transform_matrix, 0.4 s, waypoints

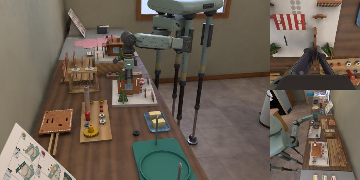R 716 247 108, 0 0 -100, 57 82 0, 5. Base. Camera 1472 1233 678, -56 -69 -45, -78 63 1
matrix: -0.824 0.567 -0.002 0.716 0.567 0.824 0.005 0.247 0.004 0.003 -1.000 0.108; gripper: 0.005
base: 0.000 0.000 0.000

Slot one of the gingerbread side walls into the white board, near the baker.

matrix: -0.824 0.567 -0.002 0.716 0.567 0.824 0.004 0.247 0.004 0.002 -1.000 0.097; gripper: 0.000
